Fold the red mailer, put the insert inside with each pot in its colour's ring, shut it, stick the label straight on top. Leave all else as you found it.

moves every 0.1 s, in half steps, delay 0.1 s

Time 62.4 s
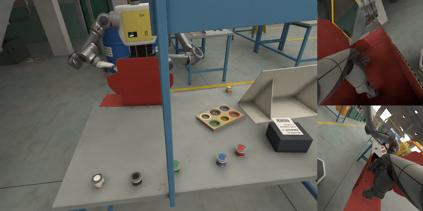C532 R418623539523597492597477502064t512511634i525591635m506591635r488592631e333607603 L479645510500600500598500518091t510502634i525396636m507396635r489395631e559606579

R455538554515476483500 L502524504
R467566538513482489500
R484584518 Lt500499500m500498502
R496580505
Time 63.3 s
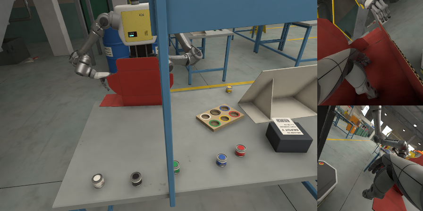C532 R410641550533594505593466514064t512511634i525591635m506591635r488592631e330608616 L478646510499600498598502518091t510504634i525396636m507397635r489395631e558608580

R501498498
Lm499494502
R501498498
Lt501496501
Lm499494502
R503500500
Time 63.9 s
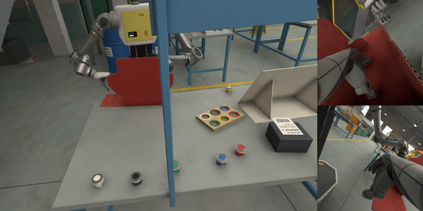C532 R410641550533594505593466514064t512511634i525591635m506591635r488592631e330608616 L479646510499600498598502518091t510503633i525396636m507397635r489395631e558608580

hold
R509496477499504502500 Lm498493502
R521492448498510506500 Lm498493501
R531490431500510510500e531510438
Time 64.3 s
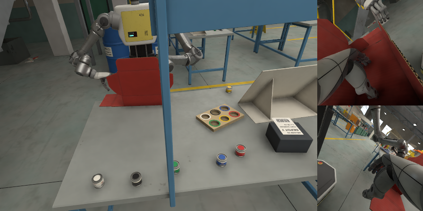C532 R411640546532595504594467513064t512511634i525591635m506591635r488592631e330609614 L479646510498600498598502518091t510503633i525396636m507396635r489395631e558608580

R538488428499508512500
R545486432498508513500 Lm498493501
R554488440498508513500 Lm498492501
R560488445497506510500
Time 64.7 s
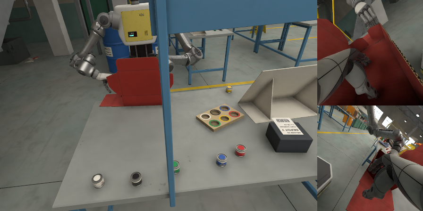C532 R419638532524597503597476507064t512511634i525591635m506591635r489591631e337610600 L479646510499600498598502518091t510503633i525396636m507396635r489395631e558608580

R562490449498504509500
R568494468497504508500
R574496497498504506500 Lt501496501m498492501
R569500528
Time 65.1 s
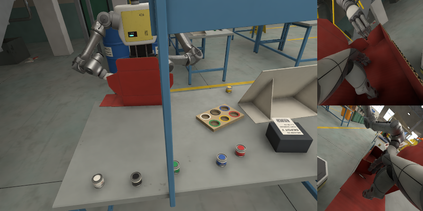C532 R433637523518598501598482504064t512511634i525590635m507591635r488592631e347610586 L479646510499600498598502518090t510503633i525396636m507396635r489395631e558608580

R555502550 Lm498491501
R533484537
R514454505e507496483
R501434481500500500500i500501500e507482463
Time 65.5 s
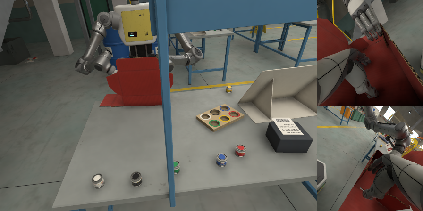C532 R442634530517599501599483503064t512511634i525590635m506591635r488592631e352614586 L479646510499600498598501518090t510502634i525396636m507396635r489395631e558607580

R501430476
R499450482
R499478492 Lt500497501
hold
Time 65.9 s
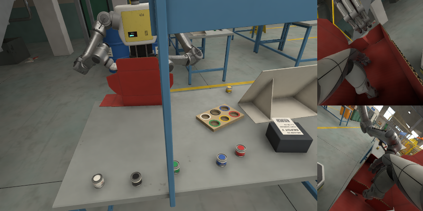C532 R443622526517599501599483503064t512511634i525591635m506591635r488592631e352609578 L479646510499600498598501518090t510502634i525396636m507396635r489395631e558608580

L502522504504498498500
hold
Lt500499500i500499500m498492501
Lt500497500i500501500m499499500
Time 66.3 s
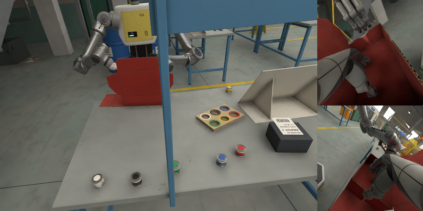C532 R442622526517599501599483503064t512511634i525591635m506591635r488592631e352609578 L479646510499600498598501518090t510502634i525396636m507395635r489395631e558608580

R500502500 Lt500493501i500504501m500502500
Lt500489501i500507501m500504500
L502522504t500491501i500504500m500503501
Lt500492501i500503500m500502501
Lt500494501i500502500
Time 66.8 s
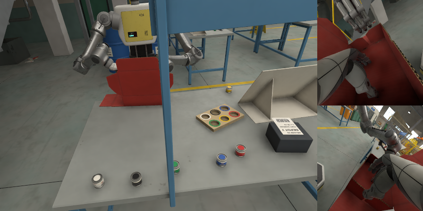C532 R442623526517599501599483503064t512511634i525591635m506591635r488592631e352609578 L479646510499600499598501518090t510503634i525397636m507396634r489395631e558608580

R491502508500504497500t500498500i500503500m500503500r500503500 Lt500496500i500501500m500501501
R463510530497512488500t499494500i500506500m500506500r500506500 Lm500500501
R436516550494520478500t499491500i500509500m500509500r500509500 Lt500497500i499500500
R423520560493524472500t498489500i500510500m500510500r500510500
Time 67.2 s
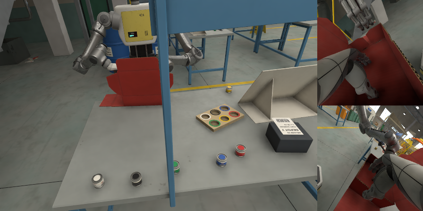C532 R438624530523597498597477498072t511507634i525595636m507595635r488596631e349611584 L479646510499600499598501519090t510503633i525397635m507396634r489395631e558608580

R421522561495524474500t498489500i500510500m500511500r500511500e451526660 Li500499500
R425524559495524474500t498489499i500509500m500511500r500510500 Lt500497501
R426524560495524474500t499492499i500508499m500509500r500508500 Lt500498501
R426524560495524474500r500505500
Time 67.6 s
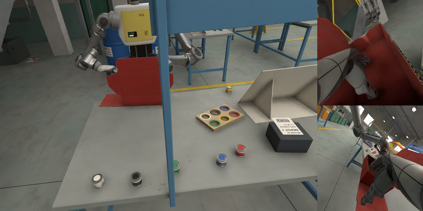C532 R422628542540591488589458482100t509493634i525609636m507609635r488610631e338616618 L479646510499600499598501518090t510503634i525397636m507396634r489395631e558608580

R426524560495524474500
R426526560495526474500e516490651
R430532555493524475500e532494638
R440552548493522475500e552502615
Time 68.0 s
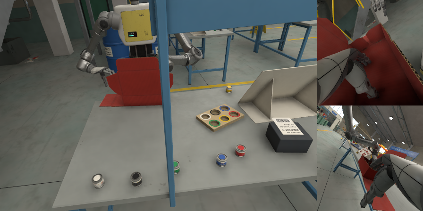C532 R407632554554580475575441470104t509490633i525612635m507613635r488613631e337615651 L478646510499600499598501519090t510503634i525397636m507397634r489395631e558608580

R454574536492520474500
R474592518491518478500
R491604506491514481500
R498608499490510483500
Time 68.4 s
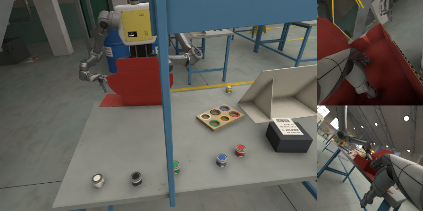C532 R399648560562568461558427465104t509490633i525612635m507613635r488613631e351618670 L478646510499600499598501519090t510503634i525397636m507396634r489395631e558607579

R502600491491510486500
R506578472494508491500
R511552451498504493500
R515524436500502497500
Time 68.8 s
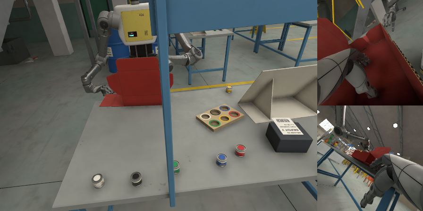C532 R399667556567558453548419467104t509490633i525612635m507613635r488613631e364627665 L478646510499600499598501519090t510503634i525397636m507396634r489395631e558607579

R513506438
R508498462
hold
hold
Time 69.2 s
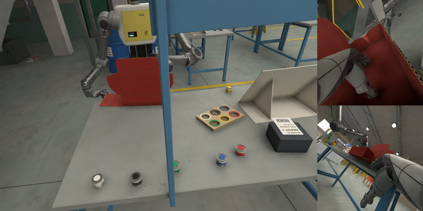C532 R401669545567558453547418467104t509490633i525612635m507613635r488613631e366631654 L478646510499600499598501519090t510503634i525397636m507397634r489395631e558607580

hold
hold
R490474483500498500500t500503501i500498501m500499500
R481448466500494500500t501506501i500493501m500496500r500496500
